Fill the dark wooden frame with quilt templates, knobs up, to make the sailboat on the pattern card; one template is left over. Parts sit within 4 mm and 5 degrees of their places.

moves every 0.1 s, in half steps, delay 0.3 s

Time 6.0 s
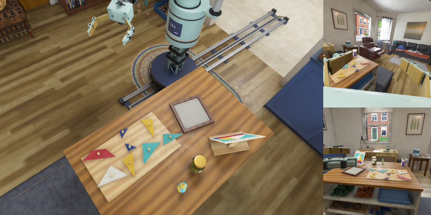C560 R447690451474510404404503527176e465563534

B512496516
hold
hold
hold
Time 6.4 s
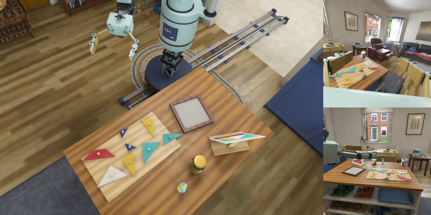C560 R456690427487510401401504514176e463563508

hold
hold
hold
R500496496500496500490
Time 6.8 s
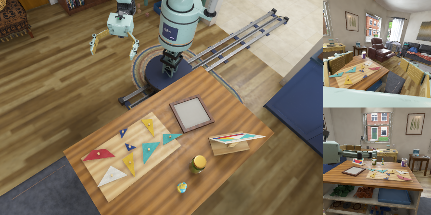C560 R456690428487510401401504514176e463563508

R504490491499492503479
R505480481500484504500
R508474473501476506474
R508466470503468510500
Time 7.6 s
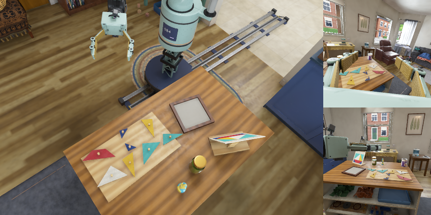C560 R458683421506510401400497494142e464558514

R510468469508470527489
R508472470508472527500
R508472470509476529488
R509472472508478530500
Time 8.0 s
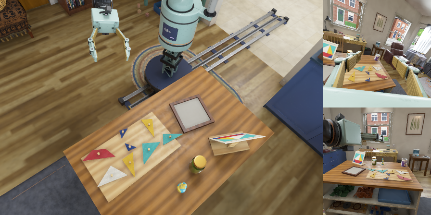C560 R460676414527518405407481470122e468552520

R508474470509478532488
R507478471509478532500
R511478471509480532488
R511480471509482532500
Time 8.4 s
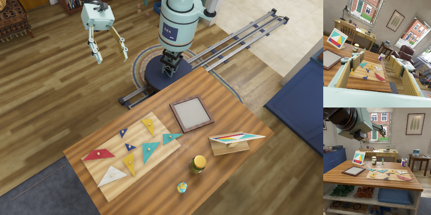C560 R462671408540530413420465451101e475546522

R510482469507482533488
R509484467508482535500
R510484469508482535488
R514484467508484535500
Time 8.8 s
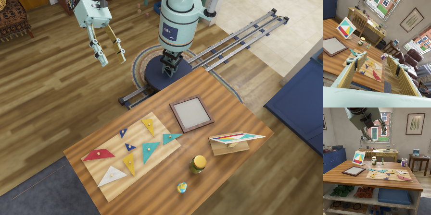C560 R464666401544546423439452437080e483542523

R513488465506484536488
R514490464506484536500
R514492464506486536488
R516496463506486536500
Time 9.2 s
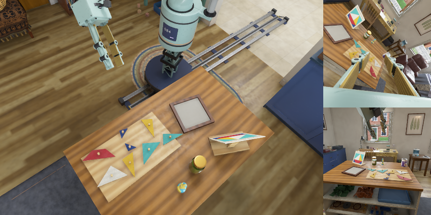C560 R466663395541561432462444427060e491538521

R516500463504484537489
R516504463504484537500
R519508464504484537500
R521512463504484537500
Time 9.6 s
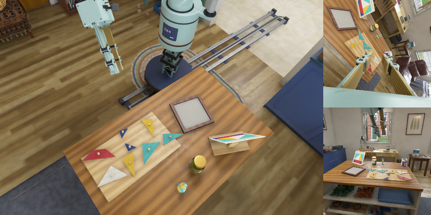C560 R469662387532573440487441421039e500536518

R519516464504486537500
R520520466504484537500
R521526468503484537500
R519532469502482536500
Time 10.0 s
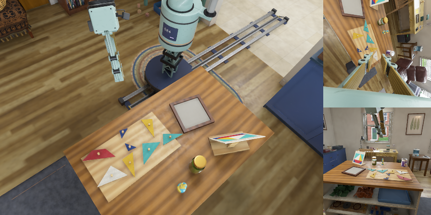C560 R473664379519582446513444418032e507536514

R521534472502482536500
R520536475502480536500
R521538477501480534500
R519542476500480532500
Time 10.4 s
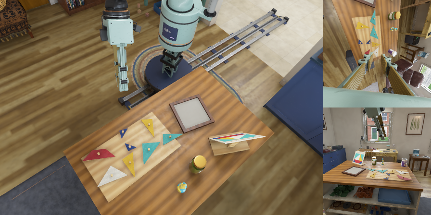C560 R477670372504586450537452421032e514537508

R518544479500478532500
R521546479500476532500
R519546480499474531500
R519550480498472529500
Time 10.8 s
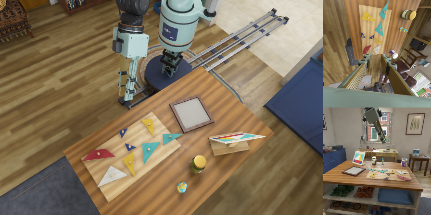C560 R481678367491586450560465428032e520539502

R518552483499470526500
R519552485497470523500
R517552486496470521500
R515546489495474516500
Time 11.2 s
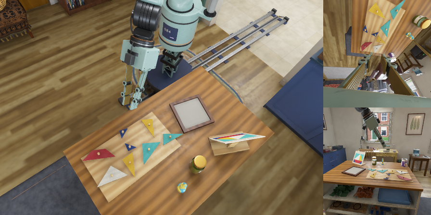C560 R485688362483583447579479442032e524543496

R513540490498476513500
R513536490497478511500
R516542491496474509500
R519554489495470507500
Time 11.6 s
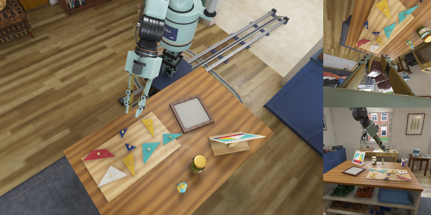C560 R488698359483579441591490461032e524547490

R516548491496472505500
hold
R502504503
hold
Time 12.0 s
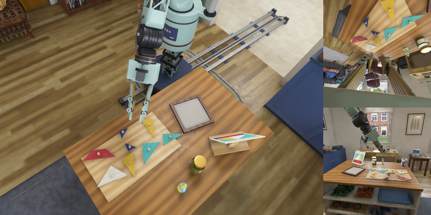C560 R491708357489577437598497479032e522552484

hold
hold
R508526493498484501500
R516552488497468504500
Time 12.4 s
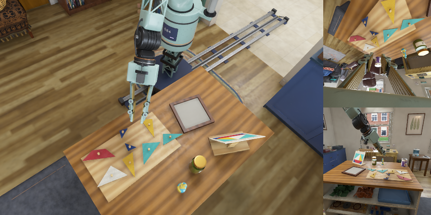C560 R492709357491576436599497483032e520553483

R518566488497460502500
R520560491495462498500
R515550494496468497500
R514540492496474497500
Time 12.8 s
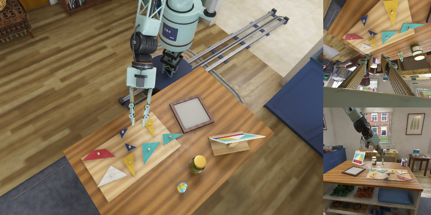C560 R494716355499576434600499497032e517557480

R509524495498482497500
R503514498499490498500
R503508501
R501502502500498500500
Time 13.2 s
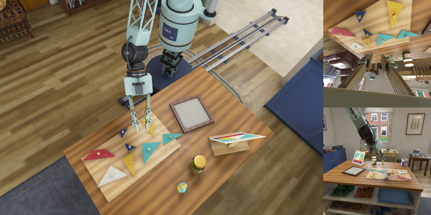C560 R497725353514574434598498519032e509566473

hold
R499500498
R501502497
R502508495500498500500
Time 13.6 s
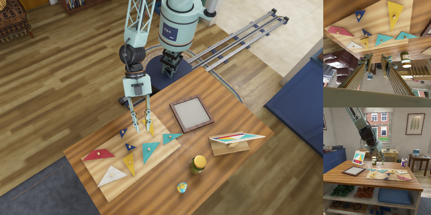C560 R497727353516574434598498522032e507568472

R504518491500494500500
R507530484497486499500
R510538481497478499500
R511550478497472499500
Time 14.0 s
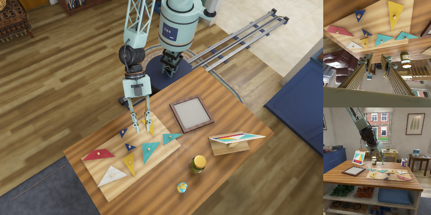C560 R498728353517574435597498523032e507568472

R513554474496466500500
R513558474496464500500
R513556474496464497500
R512552477496468497500
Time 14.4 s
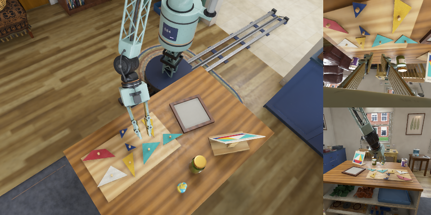C560 R500737348528573438592498539032e503577466

R511548478495472498500
R509538483496478500500
R507528487497486499500
R504518491497494499500
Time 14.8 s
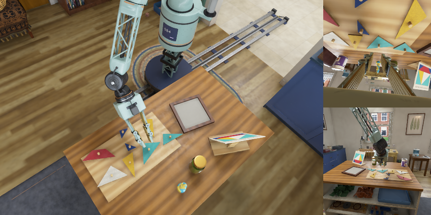C560 R503748343543572446579499561032e496593457

R502512495
hold
hold
R500500500500500500500
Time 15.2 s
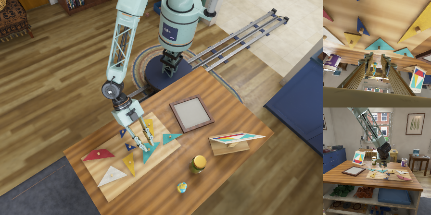C560 R504754340548571449573500568032e493602453

hold
R503504501
R505508504
R508518502
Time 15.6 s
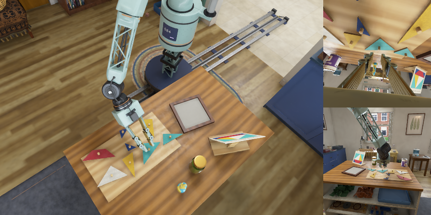C560 R504754340548571449573500568032e493603453

R510530501
R510536497
R509530495
R506520494
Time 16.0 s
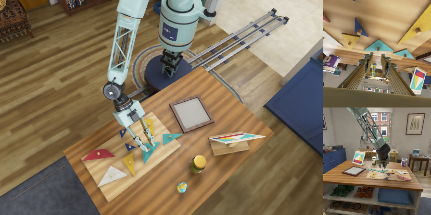C560 R505757341548571449573500568032e493604452

R503514498
R502510499501500502476
R502506499
hold
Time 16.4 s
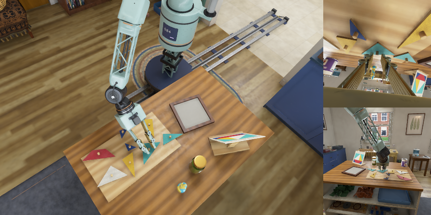C560 R507763340548571449573500568032e493608449

hold
hold
R500500500500500500497
hold
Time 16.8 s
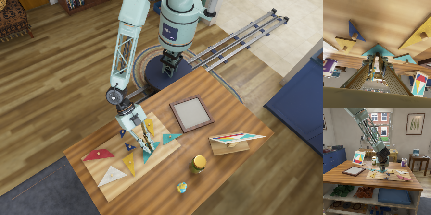C560 R507764340548571449573500568010e494609449

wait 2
R500488500
R500474500
R505450504500502500500
R511436512500504500500
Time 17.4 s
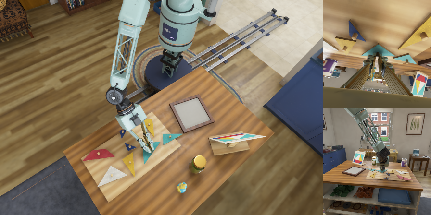C560 R507764340548571449573500568009e494609449

R533438534500514500500
R551456554502524499500
R559478561502526499500
R552492556502526499500
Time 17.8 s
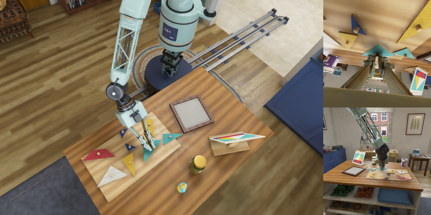C560 R508755341547571448574500567009e496601452

R547502552502526499500
R547504552503526501500
R547502552503524501500
R550502552503524501500
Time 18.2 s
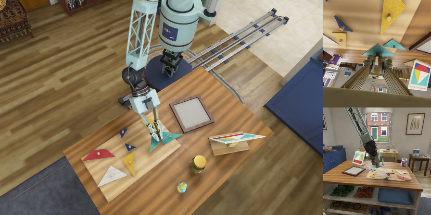C560 R519748352537571439585500552009e506586458

R548500553502526499500
R550500552502528499500
R553502553502528499500
R557500557503530501500
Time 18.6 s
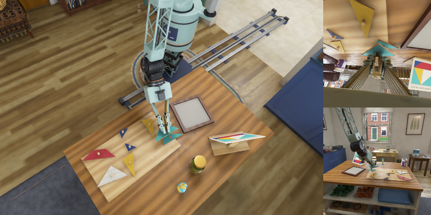C560 R528749363524571434594500534009e518578460

R558502564503532501500
R562502566503536501500
R565502567501538502500
R566500569501538502500
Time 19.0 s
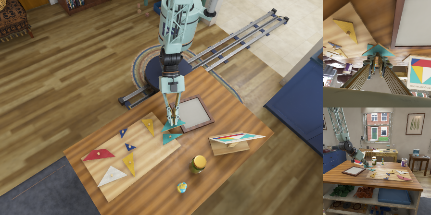C560 R539749375510571430599499514009e534574460

R563500568501536502500
R563500568501536502500
R565500567501538502500
R567502566501538502500
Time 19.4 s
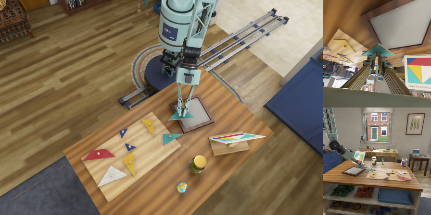C560 R552749390492571430599499488009e558571461

R564504565501536502500
R557516557503528501500
R548524544503518501500
R531526526500510500500
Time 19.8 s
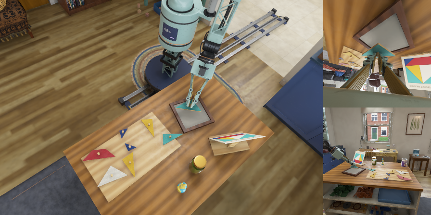C560 R565749405474571434593499463009e585571466

R518522513500504500500
R507516505
R504510500
hold
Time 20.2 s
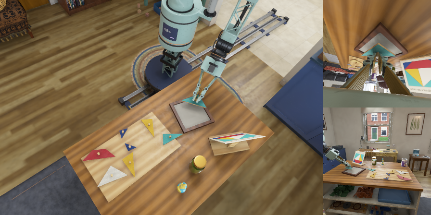C560 R575753415465571439586500450009e603574470

hold
hold
R500506500502500499500
R498512501
